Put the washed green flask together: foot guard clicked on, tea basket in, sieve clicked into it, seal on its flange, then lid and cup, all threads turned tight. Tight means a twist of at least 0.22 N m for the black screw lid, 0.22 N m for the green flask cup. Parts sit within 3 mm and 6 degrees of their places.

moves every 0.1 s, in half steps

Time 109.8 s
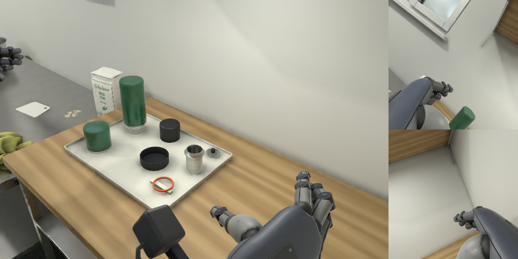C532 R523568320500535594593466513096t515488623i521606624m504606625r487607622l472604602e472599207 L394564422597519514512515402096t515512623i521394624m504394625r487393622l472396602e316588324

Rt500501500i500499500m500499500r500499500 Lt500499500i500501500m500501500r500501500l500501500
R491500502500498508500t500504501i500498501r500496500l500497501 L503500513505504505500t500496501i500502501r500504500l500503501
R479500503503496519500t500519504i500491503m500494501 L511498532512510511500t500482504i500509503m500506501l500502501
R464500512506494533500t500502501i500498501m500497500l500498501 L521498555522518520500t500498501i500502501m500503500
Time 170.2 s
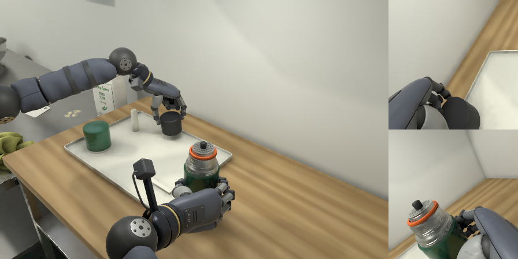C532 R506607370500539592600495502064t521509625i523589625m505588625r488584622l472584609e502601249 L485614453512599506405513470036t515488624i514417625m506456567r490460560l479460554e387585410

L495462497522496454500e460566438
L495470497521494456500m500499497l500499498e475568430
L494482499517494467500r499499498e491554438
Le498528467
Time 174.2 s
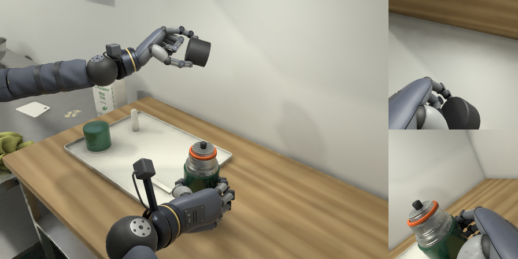C532 R506607370500539592600495502064t521509625i523589625m505588625r488584622l472584609e502601249 L501559439596529502480571432036t515488624i515417625m506455563r490457556l478458550e371574416

L532488463479512534500
L537490454476512539500
L535492443472506545500
L536494431467500547500
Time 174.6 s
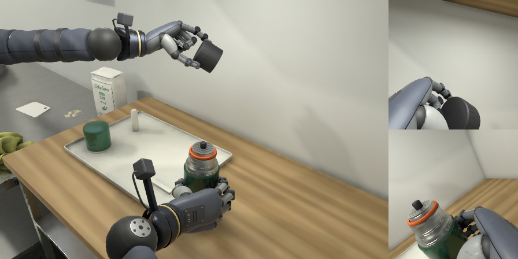C532 R506607370500539592600495502064t521509625i523589625m505588625r488584622l472584609e502601249 L506557431587549490461554425036t515488624i515417625m506455563r490457556l478458550e377553425

L532494438467498547500
L529494460468498545500
L523492473466498543500
L519490472461500540500
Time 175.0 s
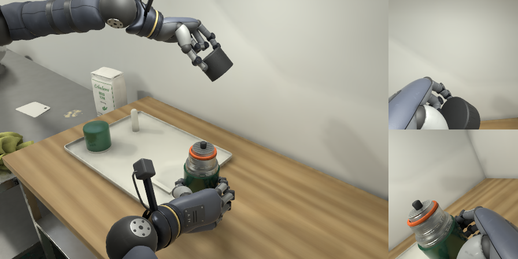C532 R506607370500539592600495502064t521509625i523589625m505588625r488584622l472584609e502601249 L512557419564573475450515415036t515488624i515417625m506455563r490457556l478458550e391542427

L512492476470502528500
L505496489
hold
hold
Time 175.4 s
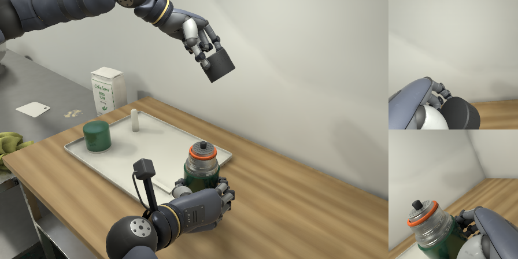C532 R506607370500539592600495502064t521509625i523589625m505588625r488584622l472584609e502601249 L513556415554577465448498415036t515488624i515417625m506455563r490457556l478458550e397539427

L515500512499490506500
Ri497469496r501493499 L534500521495480513500
L554502516492470523500e586472485
L563506497491464529500e610466474
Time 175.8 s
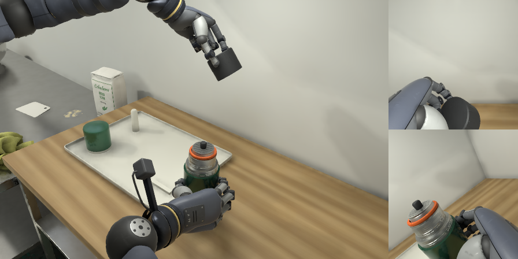C532 R506607370500539592600495502064t521509625i522589625m505588625r488584621l472584609e502601249 L519556418551580469460490409036t515488624i515417625m506455563r490457556l478458550e407536425

L546508458490458531500e608464463
L521512425490456531500e602468458
L500514411490454532500e590476455
L489514413488454532500e580476452
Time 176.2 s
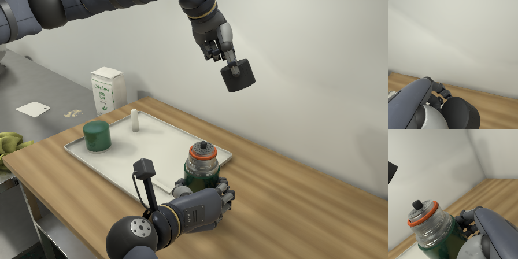C532 R506607370500539592600495502064t521509625i522589625m505588625r488584621l472584609e502601249 L524558408542588476489479403036t515488624i515417625m506455563r490457556l478458550e428529417

L480518415488456532500e570472452
L476518416489456534500e560456449
L471520418489456534500e554446448
L464524421488458532500e543452453
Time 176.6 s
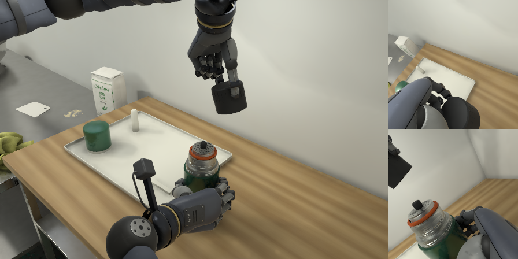C532 R506607370500539592600495502064t521509625i522589625m505588625r488584621l472584609e502601249 L518562387525595481532473409036t515488624i515417625m506455563r490457556l478458550e442521406

L460526428491474520500e519460472
L458526436496490509500e501464488
L463524451e493468496
L471518468e492472498
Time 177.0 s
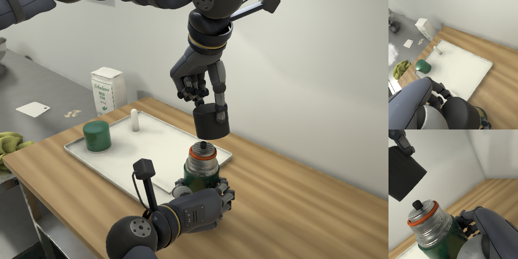C532 R506607370500539592600495502064t521509625i522589625m505588625r488584621l472584609e502601249 L509567374519596481545474415036t515488624i515417625m506455563r490457556l478458550e444513402

L486510484e494486500
Le498494500
L500502500
hold
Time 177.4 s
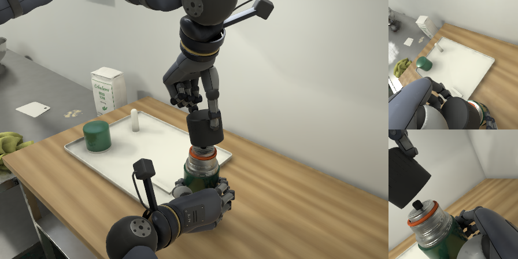C532 R506607370500539592600495502064t521509625i522589625m505588625r488584621l472584609e502601249 L507569371519596480545474415036t515488624i515417625m506455563r490457556l478458550e443511402

hold
L504502501505500505500
L504502501510500511500e519484474
L504502499513500514500
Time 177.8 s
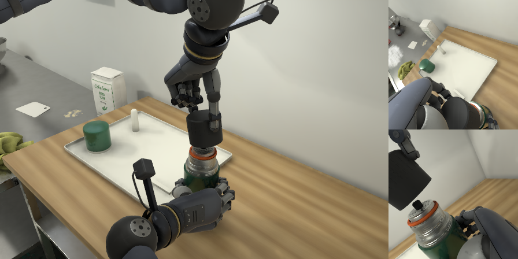C532 R506607370500539592600495502064t521509625i522589625m505588625r488584621l472584609e502601249 L507569372514598485546480414036t515488624i515417625m506455563r490457556l478458550e445510399

L504500499514500512500e521478466
L502502500514500512500
L502502500513500514500e519482466
L504502501513500514500
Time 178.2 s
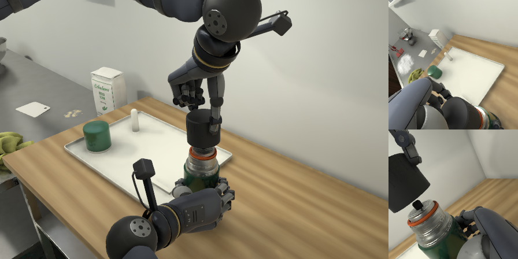C532 R506607370500539592600495502064t521509625i522589625m505588625r488584621l472584609e502601249 L507569372504600494548493412036t515488624i515417625m506455563r490457556l478458550e449506392

L504502499512500511500e520484464
L502514499509500506500e514484470
L502526500e507490481
L500534502500500500500e506502493
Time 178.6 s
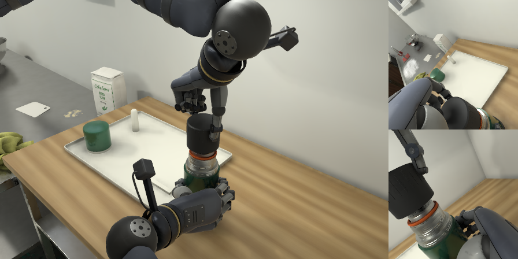C532 R506607370500539592600495502064t521509625i522589625m505588625r488584621l472584609e502601249 L507573372501600500548500412036t515488624i515417625m506455563r490457556l478458550e452503386

L501536502e506512500
L501536502e508516500
L502532500
L500524500
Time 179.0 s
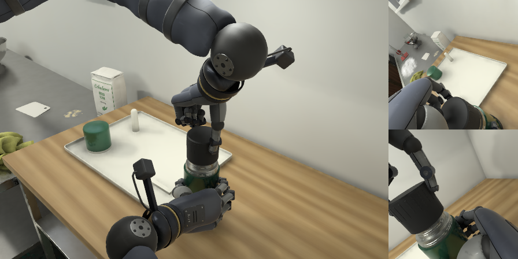C532 R506607370500539592600495502064t521509625i522589625m505588625r488584621l472584609e502601249 L507580372500600499548499412036t515488624i515417625m506455563r490457556l478458550e453506386

L500518502
L500514502
L502508500
L502506500
hold
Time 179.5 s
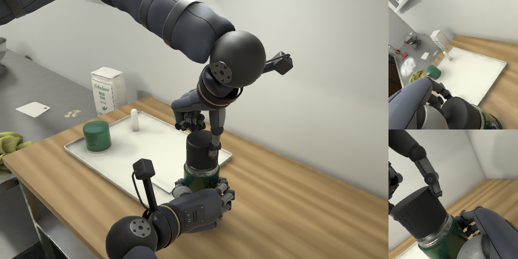C532 R506607370500539592600495502064t521509625i522589625m505588625r488584621l472584609e502601249 L507582372501600500548499412036t515488624i515417625m506455563r490457556l478458550e454508386

hold
L502506500500522502500
L502506500500548502500
L500506500498572500500
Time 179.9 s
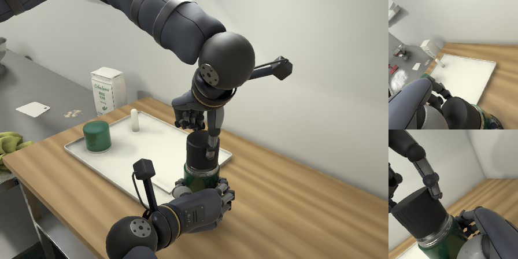C532 R506607370500539592600495502064t521509625i522589625m505588625r488584621l472584609e502601249 L507582372500600499527500404036t515488624i515417625m506455563r490457556l478458550e453506388

L501506502498588500500e460472535
L501506502500602500500
L502506500500608500500
L502506500500610502500e435490560
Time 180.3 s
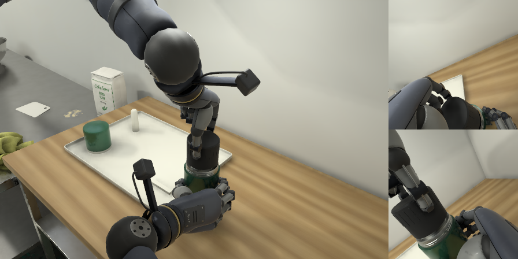C532 R506607370500539592600495502064t521509625i522589625m505588625r488584621l472584609e502602249 L507582372500600499455499411037t515488624i514417625m506455563r490457556l478458550e443502397

L502506500500610502500
L500506498500612500500e424508565
L500506500498610500500
L500506500498598500500e437516546
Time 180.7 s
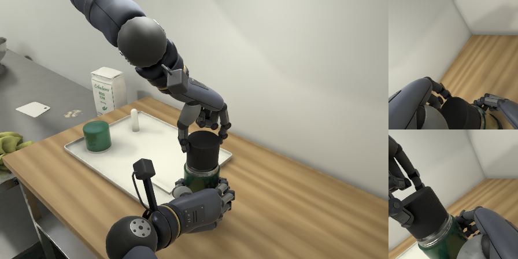C532 R506607369500539592600495502064t521509625i522589625m505588625r488584621l472584609e502601249 L507582372498600500405498469037t515488624i514417625m506455563r490457556l478458550e428502410

L500506500498586500500e457502524
L500506498500580500500
L500506498500572500500
Ri499469496r500493499 L502506500498568500500
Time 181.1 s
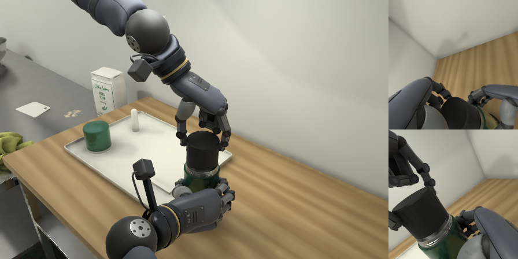C532 R506607369500539592600495502064t521509625i522589625m505588625r488584621l472584609e502601249 L507582371498600501403498524037t515488624i514417625m506455563r490457556l478458550e420504415

L502506500498566500500e488570530
L502506500498568500500
L500506500498572500500t501474495
L500506500498574501500
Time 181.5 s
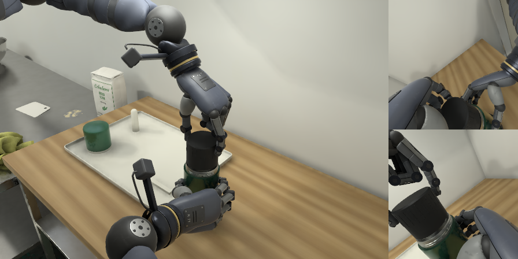C532 R506607369500539592600495502064t521509625i523589625m505588625r488584621l472584609e502601249 L507582372499600501426499567037t515488624i515418625m506455563r490457556l478458550e419518420

L500506500500584502500
L500506500500598500500e557552479
L500506500500606500500
L500506500500610502500e583524451
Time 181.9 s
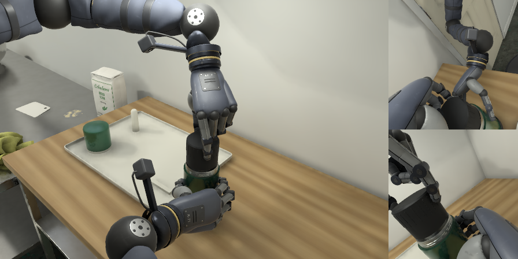C532 R506607369500539592600495502064t521509625i523589625m505588625r488584621l472584609e502601249 L507582372500600502487498599037t514488624i515418625m506455563r490457556l478458550e429529416

L500506500500610502500
L502506500500610502500
L502506500500600502500e577502431
L500504500500584502500
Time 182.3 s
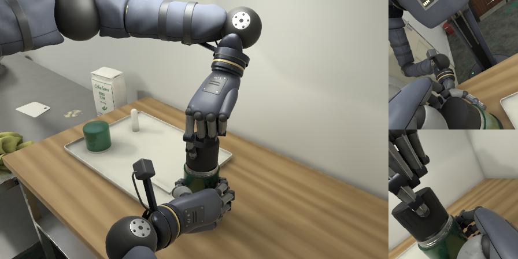C532 R506607369500539592600495502064t521509625i523589625m505588625r488584621l472584609e502601249 L507582372501600501558499581037t514488624i515418625m506455563r490457556l478458550e446531403

L500504500500554502500
L500506500501524502500
hold
hold
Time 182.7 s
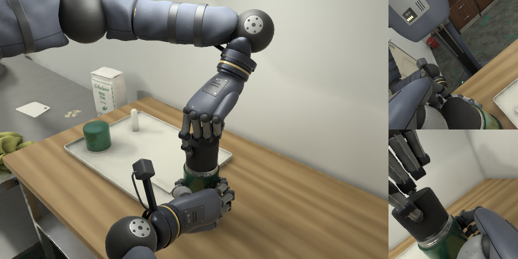C532 R506607369500539592600495502064t521509625i523589625m505588625r488584621l472584609e502601249 L507582372500600501571499571037t514489624i515418625m506455563r490457556l478458550e451531398

L502500500500500500500
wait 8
L500504500t501484498i502515499
L500506500t500497500i500503500
L500506500500498500500t500501500i500499500
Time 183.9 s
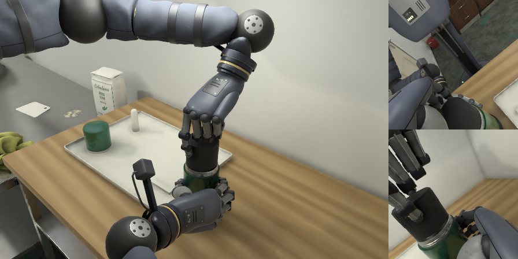C532 R506607369500539592600495502064t521509625i523589625m505588625r488584621l472584609e502601249 L507582372501600501571499571038t515490624i515418625m506455563r490457556l478458550e451531398

L501506502500496500500t500502500i500497500
L502504500500486500500t500502500i500496500
L500500500500472500500t500505500i500494500m500500502r500501501l500501501
L498498500500450500500t501509500i500493500m500501506r500501502l501503503
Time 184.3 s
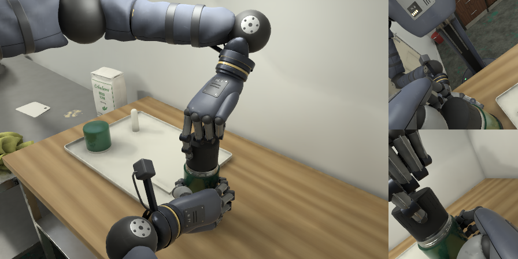C532 R506607369500539592600495502064t521509625i523589625m505588625r488584621l472584609e502601249 L507583371500600501563499578044t514494624i515413625m506455563r490457556l478458551e449532400

L500498500498428500500t501507500r500502506l500501504e448500551
L502496499498410500500t500503500m500500506r500501504l501502504
L502498499498400500500t500499500m500500506r500501507l501501505e423488561
L502500499498398500500r500501505l501501504
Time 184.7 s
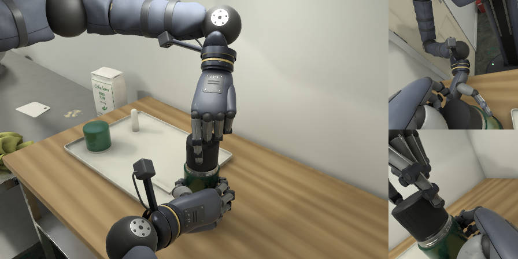C532 R506607370500539592600495502064t521509625i523589625m505588625r488584621l472584609e502601248 L507583371500600501506499600052t515499624i515408625m506456571r490459561l479461556e436531412

L502498500499398498500m500500503l500500503
L501498502500398498500e427462537
L501500502500402498500m500500501r500500501l500500501e441438522
L502500500499414498500
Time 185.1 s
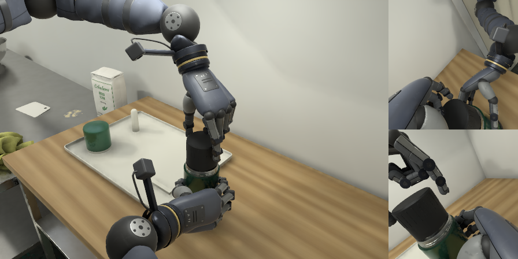C532 R506607370500539592600495502064t521509625i523589625m505588625r488584621l472584609e502601248 L507582371500600502437498577051t515498624i515408625m506456574r490460565l478461559e421523420

L502500500498426500500e476430496
L504500501498432500500
L504500501498434500500l500500501
L500500500500438500500e507450479
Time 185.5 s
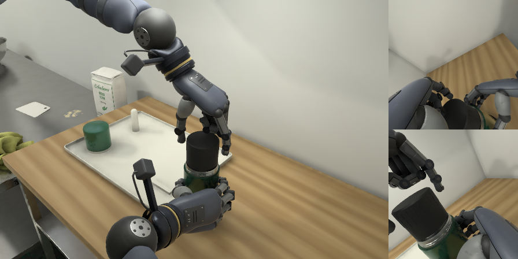C532 R506607370500539592600495502064t521509625i523589625m505588625r488584621l472584609e502601249 L507582371500600501409500541051t515498624i515408625m506456574r490460566l479461559e419508417

L500500502500438500500e508490492
L503502503500434500500e515516500
L505502505500424500500
L503500503500414500500
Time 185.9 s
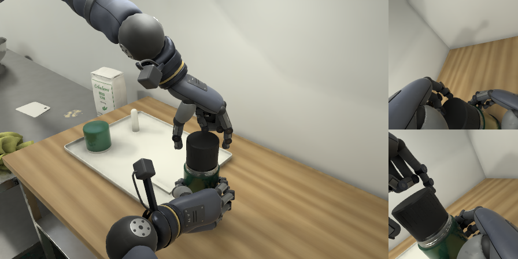C532 R506607370500539592600495502064t521509625i523589625m505588625r488584621l472584609e502601249 L507582372499600500401499487051t515498624i515408625m506456574r490460566l478461560e422508415

L502500499500406498500e559486461
L502500500500400500500
L501500502500396500500e577490441
L501502502500396500500
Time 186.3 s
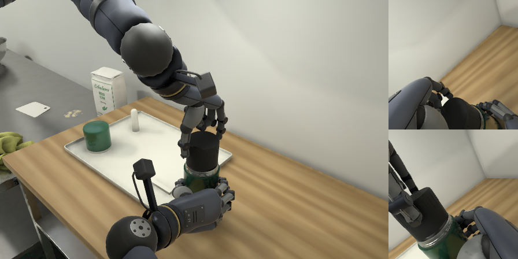C532 R506607370500539592600495502064t521509625i523589625m505588625r488584621l472584609e502601249 L507582372501600500434500425051t515498624i515408625m506456574r490460566l478461560e436506406

L500502502502396500500
L498502500500398502500e564514442
L498502500500412502500
L500502500500430502500
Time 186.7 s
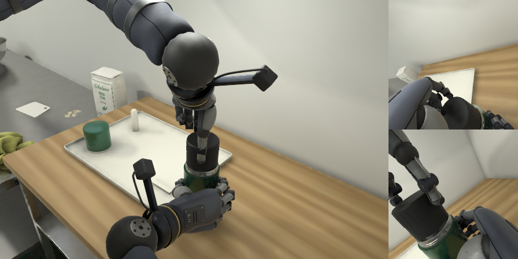C532 R506607370500539592600496502064t521509625i523589625m505588625r488584621l472584609e502601249 L507582372501600500492500400051t515498624i515408625m506456574r490460566l478461560e448508395

L500502500500460502500
hold
hold
L501500502
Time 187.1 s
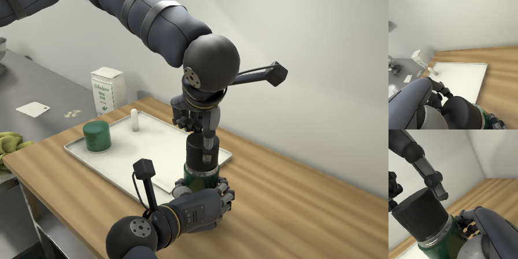C532 R506607370500539592600495502064t521509625i523589625m505588625r488584621l472584609e502601249 L506582372500600500517500401051t515498624i515408625m506456574r490460566l478461560e451510393

L501500502500500500500t500495500i500504500
Lt500494500i500505500
Li500505500
Lt500495500i500505500
Lt500495500i500505500
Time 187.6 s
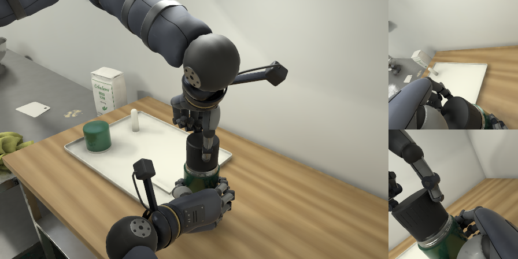C532 R506607370500539592600495502064t521509625i523589625m505588625r488584621l472584609e502601249 L506582372500600501517501401041t515492624i515415625m506456574r490460566l478461560e451510393

Lt500495500i500505500
Lt500496500i499500500
Lt500492500i500509500m500500499r500500499l501500499
Lt501483499i501518499m500500497r500500497l501500497
Lt502476496i503526496
L502502500500504500500t502476496m500500497r500500497l501500497
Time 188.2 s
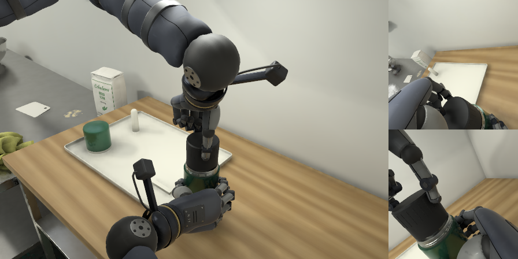C532 R506607370500539592600495502064t521509625i523589625m505588625r488584621l472584609e502601249 L506582372500600501517501401037t515488624i515417626m506456572r490460563l479461557e451510393

L502502500500522500500t502475496i502526496m500500497r500500497l501499497
L500500502500544500500m500500497e479484517
L500502502500566500500m500500497r500500497l500500498
L500502502498582500500m500500497r500500497l500500498
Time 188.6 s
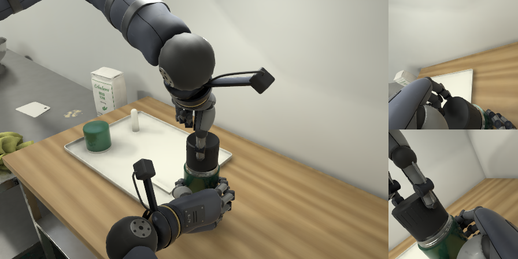C532 R506607369500539592600496502064t521509625i523589625m505588625r488584621l472584609e502601249 L506582372500600501479501402036t516488624i514417625m506456568r490460560l479461554e447507396

L499502504498594500500e439486555
L499502504500600500500t500475496m500500497r500499497l500499498
L500502502500604500500e426500557
L501502502498604500500t499475496m500500497
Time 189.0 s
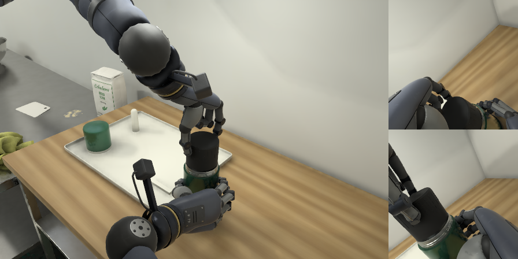C532 R506607369500539592600495502064t521509625i523589625m505588625r488584621l472584609e502601249 L506582372500600500419500442036t516488624i514417625m506456565r491459557l479460552e433506408

L501502504498602500500e426514549
L499502504498598500500i504526496m500499498r499499499l500499499
L500502502500586500500e455500522
L501502502500572502500
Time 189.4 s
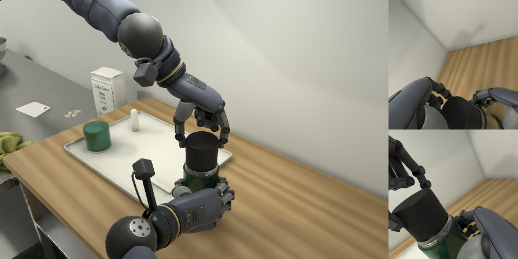C532 R506607370500539592600495502064t521509625i523588625m505588625r488584621l472584609e502601249 L506582372500600501400500506037t515488624i516417626m506455563r490458556l478459551e420508417

L501502502498564501500
L501502502498562500500e488528514
L501502504498562500500
L501502502498562501500e503552513
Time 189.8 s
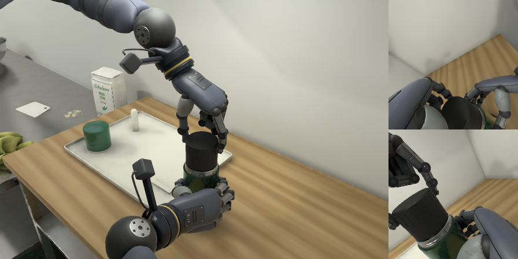C532 R506607370500539592600495502064t521509625i523589625m505588625r488584621l472584609e502601249 L507582372501600500413501550037t514488624i516417626m506455562r490458556l478459551e417513419

L503502503500568502500
L503502503500578502500
L501502502500588502500
L501502502500596502500e562546474
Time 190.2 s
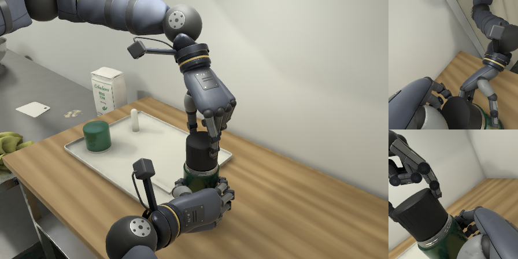C532 R506607370500539592600495502064t521509625i523589625m505588625r488584621l472584609e502601249 L507582373500600500456500590037t514488624i516417626m506455562r490458556l478459551e423526420

L502502500500602502500
L504502501500604502500e588520446
L502502500500606502500
L502502500500604500500t502476496r500499500l500499500
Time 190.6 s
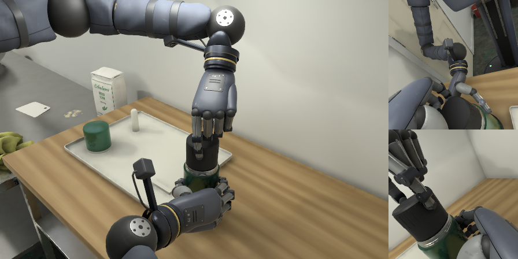C532 R506607370500539592600495502064t521509625i523589625m505588625r488584621l472584609e502601249 L507583372500600499530501595037t514488624i516417626m506455562r490458556l478459551e440531409

L502502500502600500500e576496427
L502502500502586500500
L502502500501568502500
L501502502501538502500
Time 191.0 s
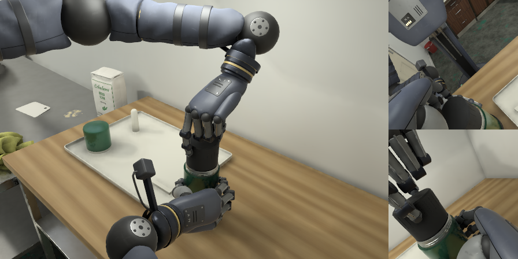C532 R506607370500539592600496502064t521509625i523589625m505588625r488584621l472584609e502601249 L507583372499600500577501564037t515488624i516417626m506455562r490457556l478458551e453531396

hold
hold
Lt502483498i501519498
L502502500500498498500t500495500i500505500
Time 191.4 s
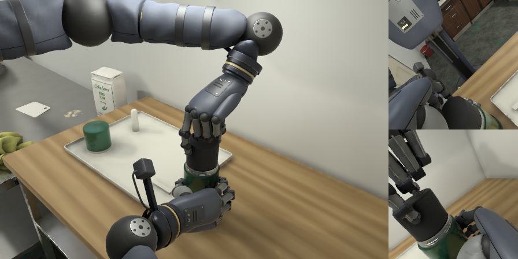C532 R506607370500539592600495502064t521509625i523589625m505588625r488584621l472584609e502601249 L507583372499600500578501562037t515488624i516417626m506455562r490457556l478458551e454531394

Lt500501500i500499500
L500502502500494500500t500502500i500498500
L500502502500484500500t500503500i500498500
L500502500500472500500t500505500i500497500m500500501
